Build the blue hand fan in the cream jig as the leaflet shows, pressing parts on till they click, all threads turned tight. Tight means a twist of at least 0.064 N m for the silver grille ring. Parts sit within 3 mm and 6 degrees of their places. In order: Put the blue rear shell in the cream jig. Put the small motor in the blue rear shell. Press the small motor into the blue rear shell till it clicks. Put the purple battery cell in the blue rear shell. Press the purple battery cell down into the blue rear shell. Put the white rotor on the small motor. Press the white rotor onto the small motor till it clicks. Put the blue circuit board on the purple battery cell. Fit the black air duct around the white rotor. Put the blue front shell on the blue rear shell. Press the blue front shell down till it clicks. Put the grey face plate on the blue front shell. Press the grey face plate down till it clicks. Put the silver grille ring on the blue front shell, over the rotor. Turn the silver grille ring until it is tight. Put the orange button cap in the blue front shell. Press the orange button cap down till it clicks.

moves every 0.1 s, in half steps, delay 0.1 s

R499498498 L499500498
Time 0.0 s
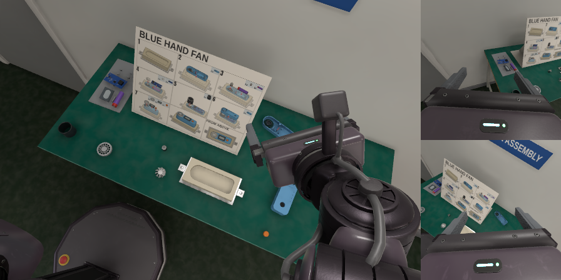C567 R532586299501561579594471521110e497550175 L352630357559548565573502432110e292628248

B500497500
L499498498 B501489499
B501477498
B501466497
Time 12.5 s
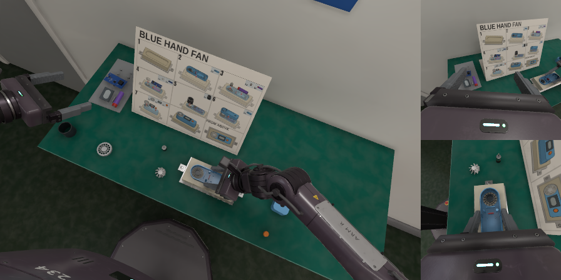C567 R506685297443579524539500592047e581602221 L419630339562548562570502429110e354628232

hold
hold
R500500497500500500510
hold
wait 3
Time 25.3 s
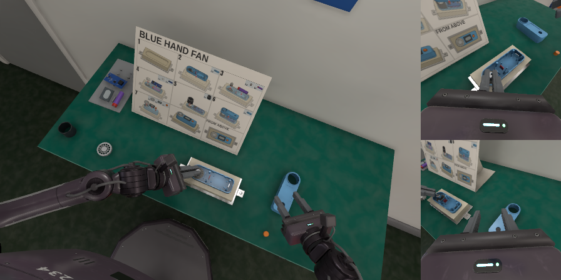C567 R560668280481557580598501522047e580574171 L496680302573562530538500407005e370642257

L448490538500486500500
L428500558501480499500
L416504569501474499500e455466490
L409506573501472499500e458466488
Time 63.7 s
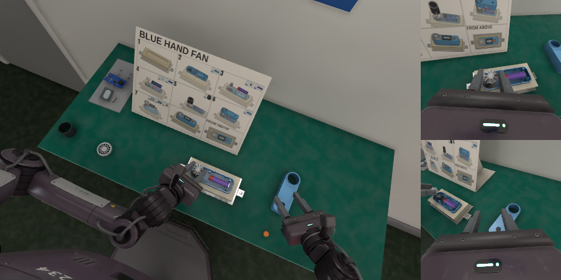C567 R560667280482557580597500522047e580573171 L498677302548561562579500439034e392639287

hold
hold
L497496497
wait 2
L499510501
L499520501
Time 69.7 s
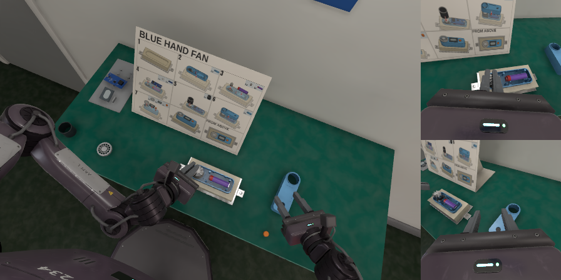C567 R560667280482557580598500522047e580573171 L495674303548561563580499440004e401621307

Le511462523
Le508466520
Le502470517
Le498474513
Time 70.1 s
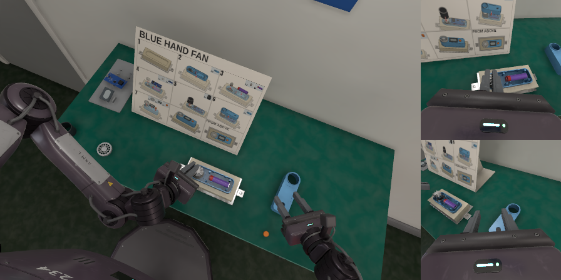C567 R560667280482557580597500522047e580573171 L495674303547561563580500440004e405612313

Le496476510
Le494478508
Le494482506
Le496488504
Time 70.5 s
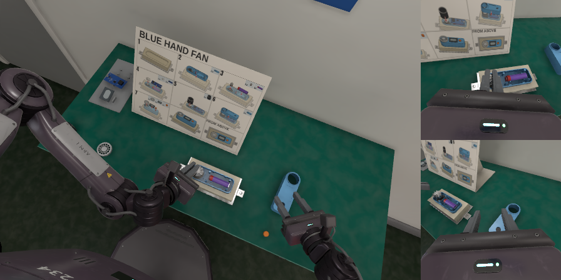C567 R560667280482557580598500522047e580573171 L495673303547561563580500440004e406605317

Le493486504
Le496486504
Le497490503
Le496492501
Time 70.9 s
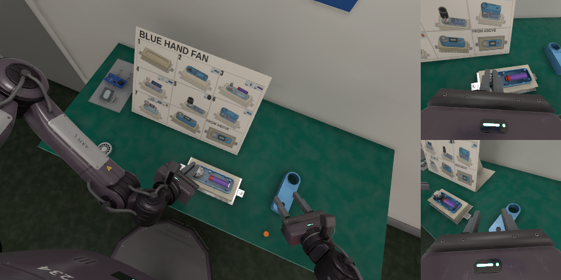C567 R560667280482557580598500522047e580573171 L495673303547561563580500440004e407600318

Le496494501
Le499494501
Le503494503
Le501496501
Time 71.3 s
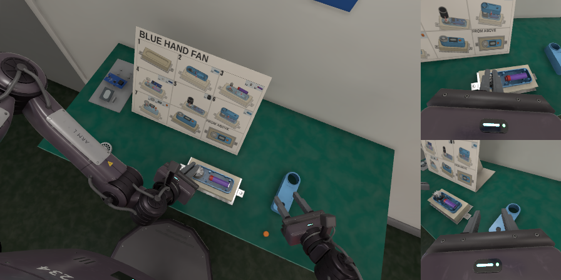C567 R560667280482557580597500522047e580573171 L495673303547561563580500440004e407598319

L493500501499498501540e494504500
L470500515496488504540e458526490
L446498530491478505540
L427500539487470507540
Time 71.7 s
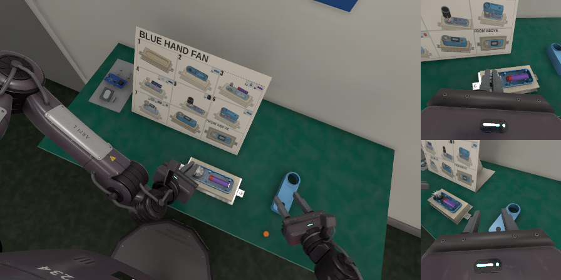C567 R560668280481557580598501522047e580573171 L493673304544563564582500443004e405599319

L418500545487468507540
L420500543489468505528
L428498541489468505500
L431498538487470504500
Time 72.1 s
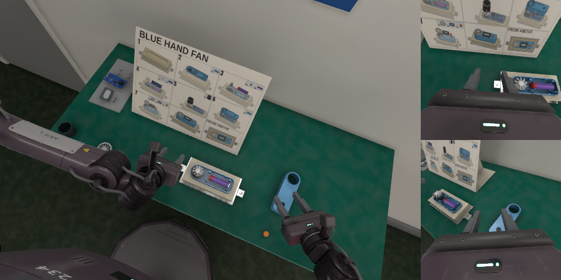C567 R560667280482557580597500522047e580573171 L476673314526571565593499464053e380613306

L430500537489470503500
L430498539490470501500
L428496541489470500500
L425496541486468500500
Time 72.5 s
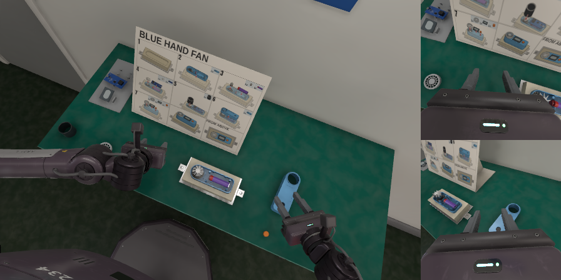C567 R560667279481557580597500522047e580573171 L461674322509578562599500486053e366627285

L421498542486466500500
L417498543486464500500
L417498543487464498500
L420498543486464497500
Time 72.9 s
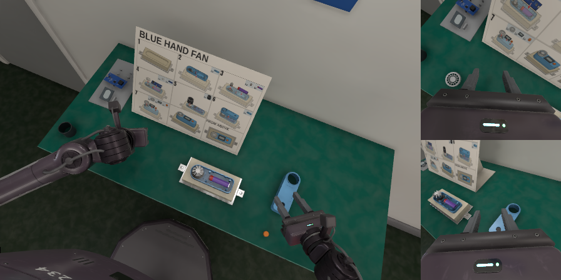C567 R560667279481557580597500522047e580573171 L444673331494585553599500511053e368639261

L421496542486464497500
L423498541486464494500
L424498542487464493500
L425498543487464493500
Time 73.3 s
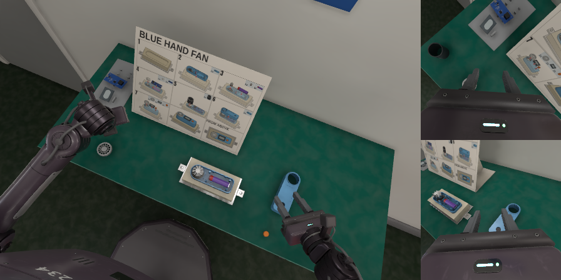C567 R560667280482557580597500522047e580573171 L426673341484590540593500537053e381647250

L431496546487464493500
L436498552489464491500
L448502561489464491500
L462508570489466491500
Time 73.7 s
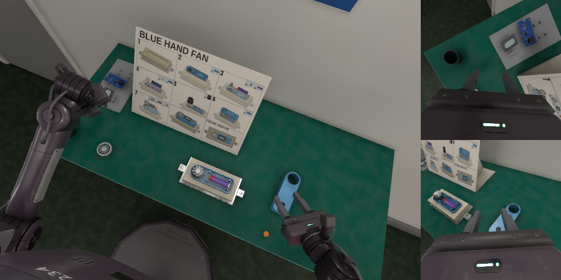C567 R560667280482557580598500522047e580573171 L410674351481595526580500561053e393650256

L480512583490466490500
L498516593492468488500
L517520597493472490500
L535522594496478493500
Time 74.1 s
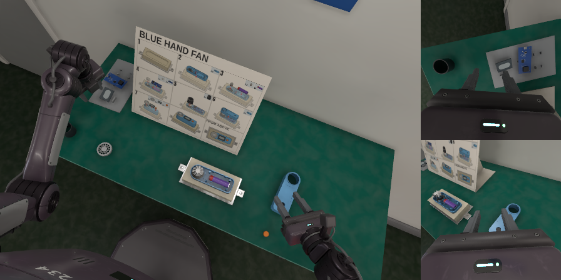C567 R560667280482557580598500522047e580573171 L406677369484598512561500579053e400646276

L540520586499482493500
L539516570500486494500
L530510549500492497500
L519506529501496499500
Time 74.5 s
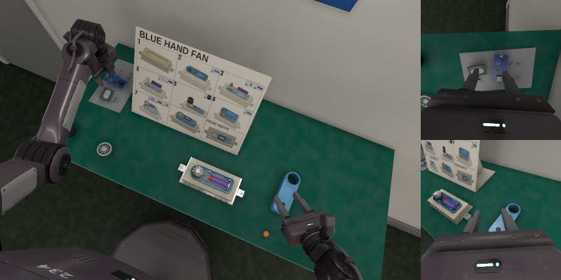C567 R560667280482557580598500522047e580573171 L414682388487599507549500587053e407635294

L508502512
L501500501
hold
hold
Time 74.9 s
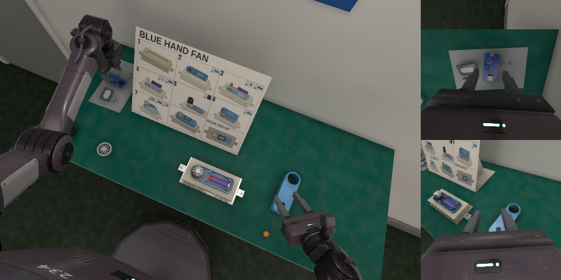C567 R560667280482557580597500522047e580573171 L416683392488599507547500588053e409632298

hold
L486504505503500506500
L473510512505500511500
L461514520511502517500
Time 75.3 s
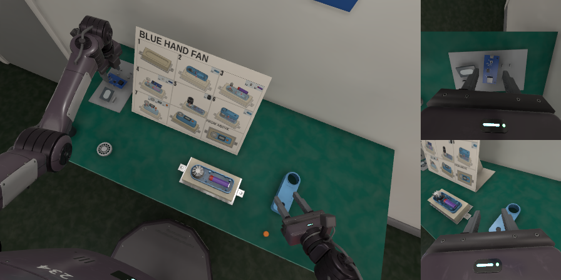C567 R560667280482557580598500522047e580573171 L414683393485599508547500588053e408632298

L456518523512502522500
L461522517509500519500
L473522512508500512500
L486524505
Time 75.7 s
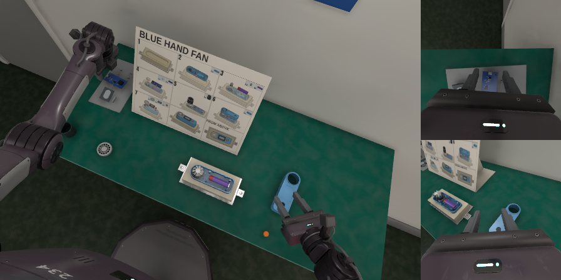C567 R560667280482557580597500522047e580573171 L406688397472595515548500588053e403630300

L494522500
L499512499
L500504497
hold
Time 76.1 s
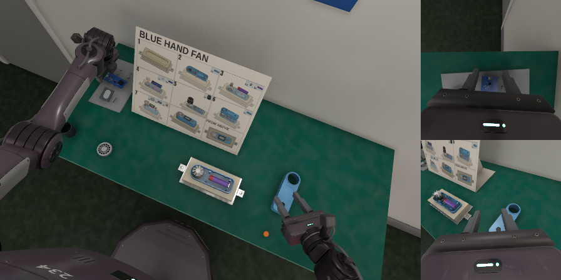C567 R560667280482557580597500522047e580573171 L405692398471594517548500588053e403630300

L500498497500500500481
hold
hold
hold
hold
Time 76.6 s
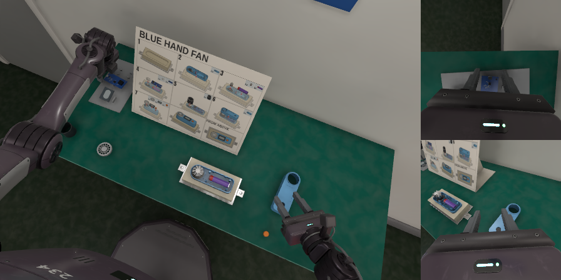C567 R560667280482557580597500522047e580573171 L405692398470594517548500588042e403630300

hold
hold
L499500499500500500495
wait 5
Le494494506
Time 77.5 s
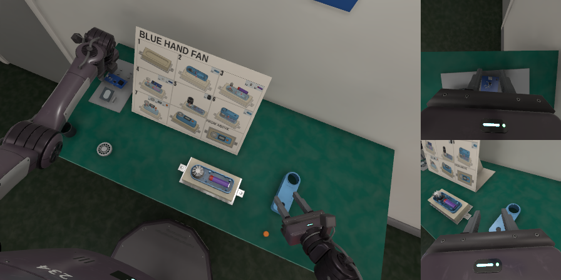C567 R560667280482557580597500522047e580573171 L405692398471594516548500588039e403630300

hold
Le488486511
Le485480517
Le488478517
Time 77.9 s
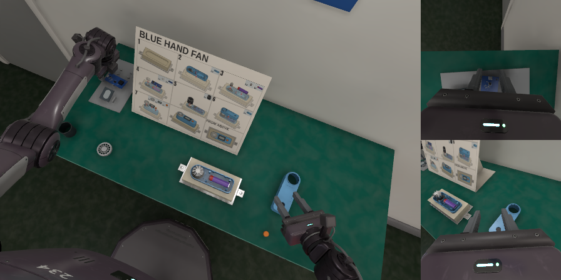C567 R560667280482557580597500522047e580573171 L406692398470594517548500588039e401629301

Le492478518
Le494476520
Le495472521
Le499470523
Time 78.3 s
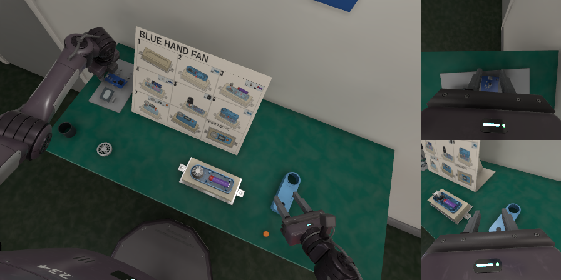C567 R560667280482557580597500522047e580573171 L405692398470594517548500588039e398625304

Le501468524
Le504466524
Le505464523
Le508464523
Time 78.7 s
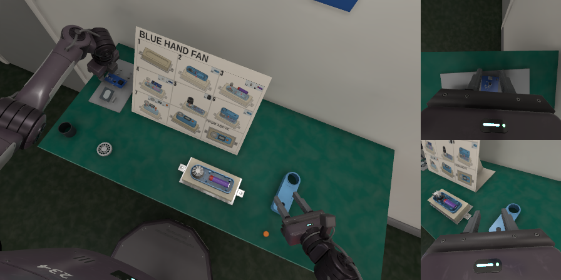C567 R560667280482557580598500522047e580573171 L405692398470594517548500588039e398618309

Le512466522
Le514466520
Le519466520
L500498497e522468518
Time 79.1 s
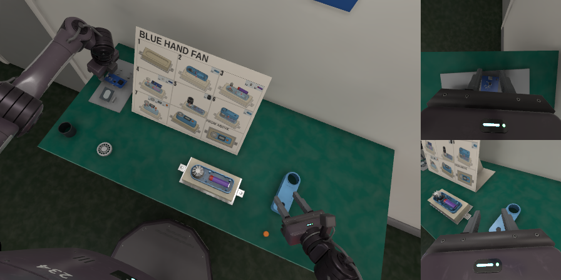C567 R560667280482557580597500522047e580573171 L405692398470594516548500588039e399611313

Le525470515
Le529472513
Le531476512
L497482497
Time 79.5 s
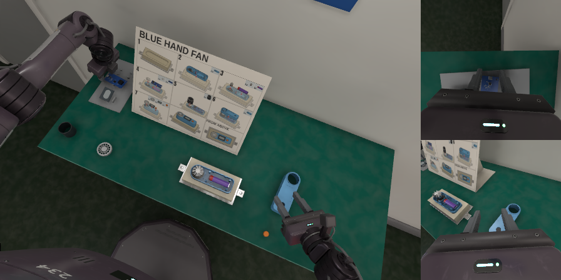C567 R560667280482557580597500522047e580573171 L405692398470594516548500588039e403605316

L499460496
L500440489500504500500
L502422479500506500500
L505428468500510500500e449484496
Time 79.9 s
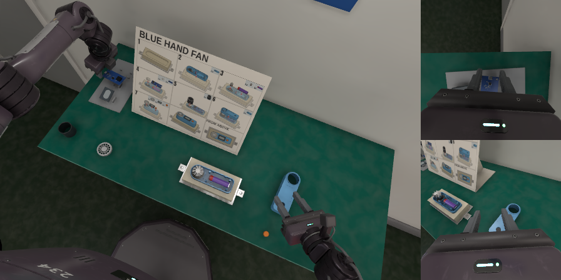C567 R560667280482557580597500522047e580573171 L406685398471594517549499587039e399602317

L511448459500516500500e448480494
L514462454500518500500e446464496
L514472440499522499500e441454493
L517480423497528500500e435458484
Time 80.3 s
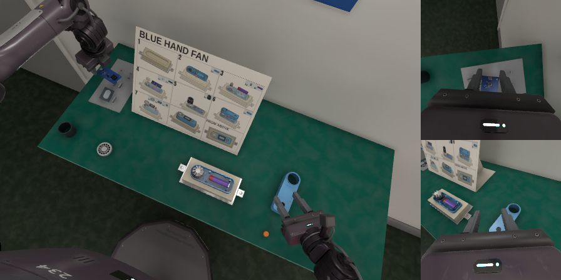C567 R560667280482557580597500522047e580573171 L408672390472594521558499581039e385597315

L521484409497532500500e434464477
L525482402499536499500e441462476
L528482402500538500500e451456478
L531484405499538501500e461456482
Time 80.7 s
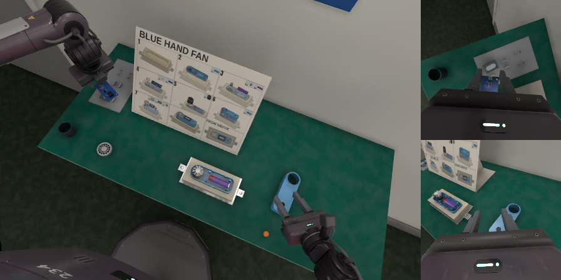C567 R560667280482557580597500522047e580573171 L412668371478594527575499566039e370588310

L533486413497538500500e472466485
L536488419499538499500e482472487
L540490426499538499500e487480493
L541490433500538500500
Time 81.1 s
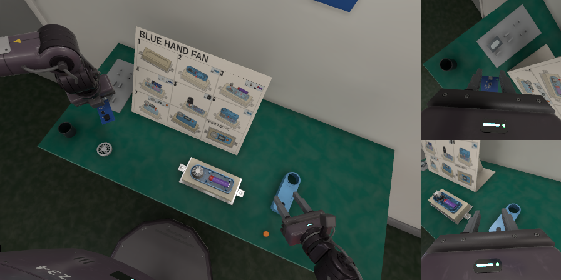C567 R560667280481557580597500522047e580573171 L419665352486594532591500541039e363580306

L544494442500538500500
L547496447500538500500
L551498455499538499500
L553500463499536499500
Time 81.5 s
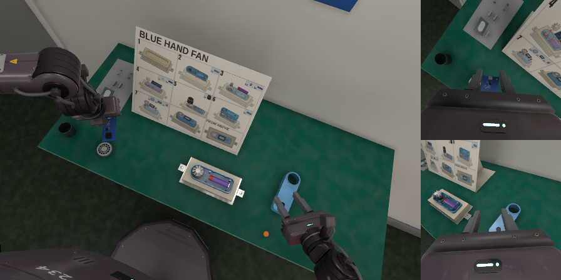C567 R560667280482557580597500522047e580573171 L429664338495594534599500513039e362579306

L555502467500538500500
L557502470500538500500
L557502470501536499500
L556502472501536499500
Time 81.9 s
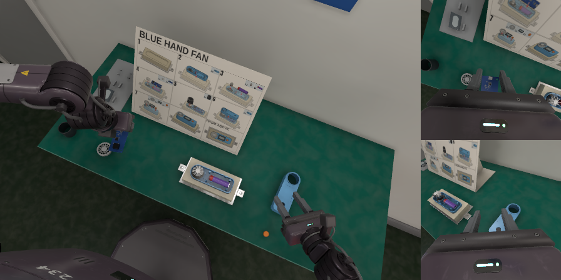C567 R560667280482557580598500522047e580573171 L441664331505594534599500485039e367580309

L556502472499538499500e531498515
L556502472499538499500
L556502472500538500500
L556504472500536500500
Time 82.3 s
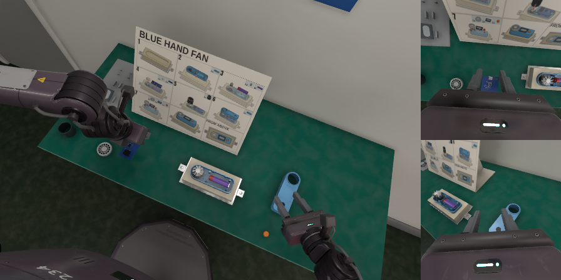C567 R560667280482557580598500522047e580573171 L455665325515594531590500457039e373580313

L556502472500536500500
L554502470500538500500
L556502469500538497500
L554502470500536497500
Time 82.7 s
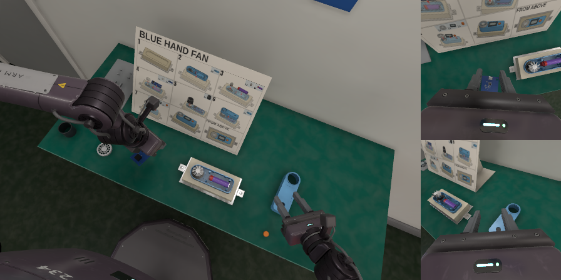C567 R560667280482557580598500522047e580573171 L467666319522594526574501433039e382582317

L553502472500536500500e545498512
L554502470500538500500
L554502470500538500500
L553504469500538500500
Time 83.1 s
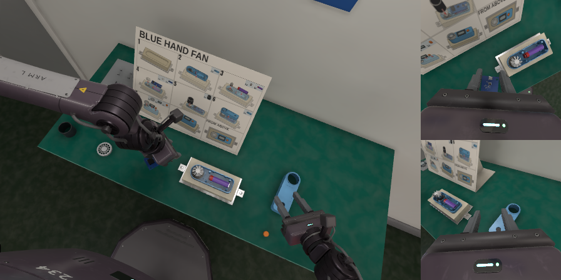C567 R560667280482557580598500522047e580573171 L480667313529594518552500415039e391582320

L553502469500536497500
L552502470499536499500
L552502470500538500500
L553502469500538500500
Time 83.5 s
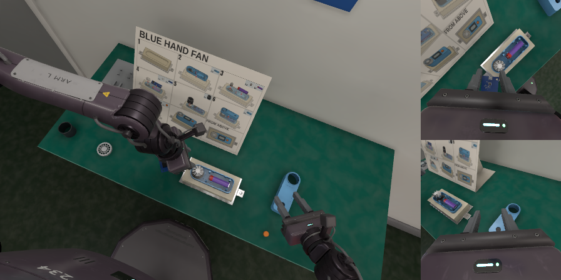C567 R560667280482557580597500522047e580573171 L492668306533594509526500404039e401583321

L553502469500536500500
L552502470501536499500
L552502470500536497500
L552502470499538499500
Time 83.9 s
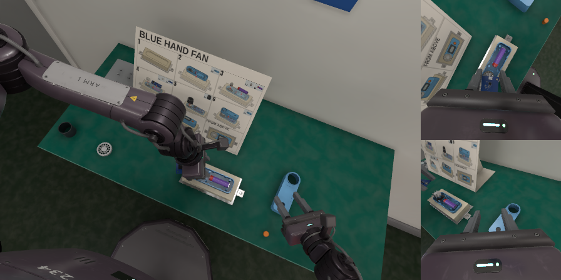C567 R560667280482557580598500522047e580573171 L505668299534594500498500400039e413584321

L549502470500536500500
L544502474500532500500e557492490
L537510478500526500500
L524528485501520499500
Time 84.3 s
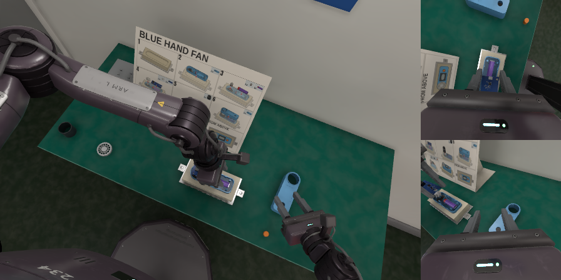C567 R560667280482557580598500522047e580573171 L516669293533594490471500404039e425583320

L513540490501512499500
L503538494
L499528496
L497516500500500500500
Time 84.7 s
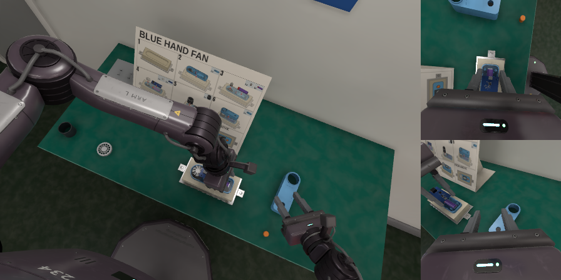C567 R560667280482557580598500522047e580573171 L520677291531594487461500408039e430587318

L497508500
hold
hold
hold
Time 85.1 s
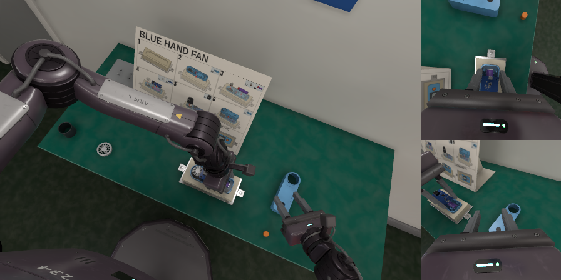C567 R560667280482557580597500522047e580573171 L520679291531594487461500408039e431588317

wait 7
L506498497
L514498495
L517498492500498500500
L514498492
L507498496
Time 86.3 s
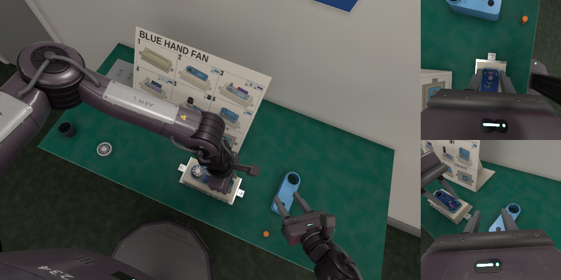C567 R560667280482557580597500522047e580573171 L523679290531594487462500408039e433588317

hold
hold
hold
hold
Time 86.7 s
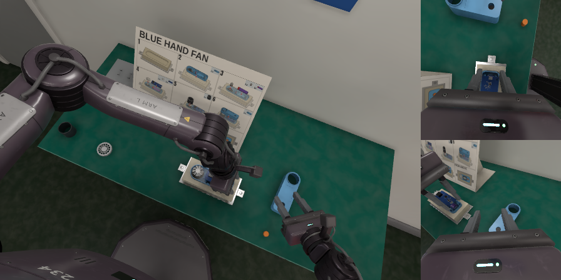C567 R560667280482557580598500522047e580573171 L524679290531594487462500407039e435588316

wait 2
L497502500497498494500
L497506500496498490500
L497508500497500491500
L499508499
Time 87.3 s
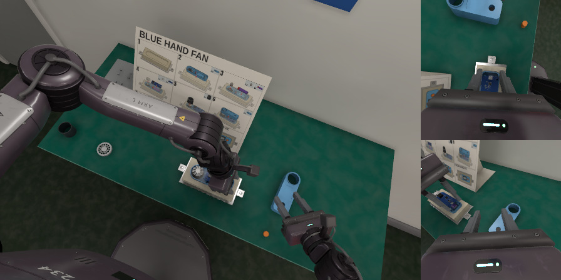C567 R560667280482557580597500522047e580573171 L524680290536592486463500407039e432590317

L497508497
L499506499
L499504499
L499504499
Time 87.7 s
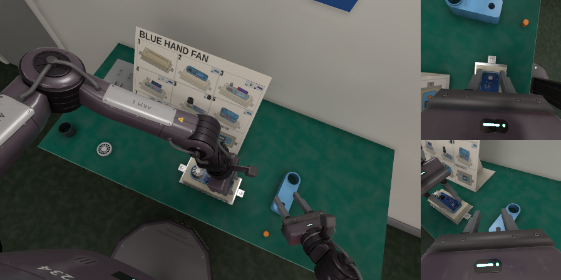C567 R560667280481557580597500522047e580573171 L524682290536592486463500407039e431591317

hold
L497500500
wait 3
L499502499
L499504499500500500510
